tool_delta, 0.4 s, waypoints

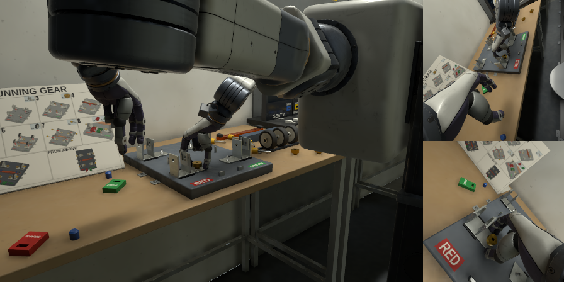R -47 293 873, 0 100 0, -84 0 54, 41, tips 15 19 125, 24 75 125, 6 75 125, -10 40 66, -21 39 60. L -167 164 627, 0 100 0, -13 0 -99, 54, tips 15 -12 124, 24 -82 126, 6 -81 126, -10 -41 66, -21 -39 59. Base. Camera 1164, -1 25 97, 100 2 0

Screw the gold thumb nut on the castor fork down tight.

R499500499500500500486t500508500i500493500m500493500r500500500l500500500 L500500500500500500501t500500500i500500500m500500500r500500499l500500500
